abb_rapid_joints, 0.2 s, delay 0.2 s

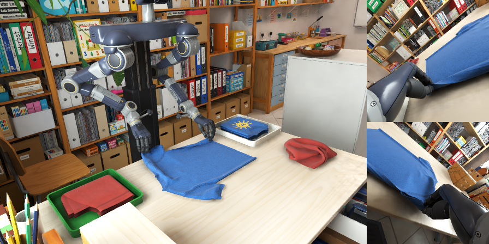R joints -31 -62 -20 114 -85 -48 104, 178 -167 52, 19 -4 -98, 97 -16 19, 0, tips 15 39 125, 22 52 126, 4 49 127, -13 47 121, -28 49 109. L joints 6 -53 -3 102 -15 14 11, 279 174 28, 43 -1 -90, -90 1 -43, 0, tips 16 -39 125, 22 -53 126, 5 -51 126, -12 -47 122, -28 -49 109. Torso joints 631. Base. Camera 1251 -853 717, -70 61 -38, 67 74 -5
T_ROB_R: MoveAbsJ [-30.5,-62.3,-19.6,113.9,-84.8,-48.3,103.8], vmax, fine, tool0;
T_ROB_R: g_MoveTo 0.0;
T_ROB_R: Set_thumb [15.2,39.3,125.5];
T_ROB_R: Set_index [22.0,52.0,126.2];
T_ROB_R: Set_middle [4.0,49.5,126.8];
T_ROB_R: Set_ring [-12.5,46.5,121.2];
T_ROB_R: Set_little [-27.6,48.9,109.1];
T_ROB_L: MoveAbsJ [6.3,-52.6,-3.4,102.2,-15.5,13.7,10.5], vmax, fine, tool0;
T_ROB_L: g_MoveTo 0.0;
T_ROB_L: Set_thumb [15.7,-39.2,124.9];
T_ROB_L: Set_index [21.9,-52.5,126.3];
T_ROB_L: Set_middle [5.1,-51.1,125.8];
T_ROB_L: Set_ring [-12.5,-46.9,122.0];
T_ROB_L: Set_little [-27.7,-49.3,109.2];
Set_torso [630.8];
Set_base [0.0,0.0,0.0];

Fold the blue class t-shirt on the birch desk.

T_ROB_R: MoveAbsJ [-28.4,-60.8,-21.3,109.8,-86.1,-50.4,107.4], vmax, fine, tool0;
T_ROB_R: Set_thumb [19.3,76.1,107.0];
T_ROB_R: Set_index [19.0,32.3,117.1];
T_ROB_R: Set_middle [5.0,37.3,119.8];
T_ROB_R: Set_ring [-12.5,46.4,121.1];
T_ROB_R: Set_little [-27.7,49.2,109.0];
T_ROB_L: MoveAbsJ [6.6,-52.9,-3.4,101.5,-15.5,14.8,10.3], vmax, fine, tool0;
T_ROB_L: Set_thumb [19.8,-73.7,107.3];
T_ROB_L: Set_index [18.9,-31.4,116.8];
T_ROB_L: Set_middle [5.1,-40.8,120.3];
T_ROB_L: Set_ring [-12.5,-47.3,122.0];
T_ROB_L: Set_little [-27.5,-50.1,109.1];
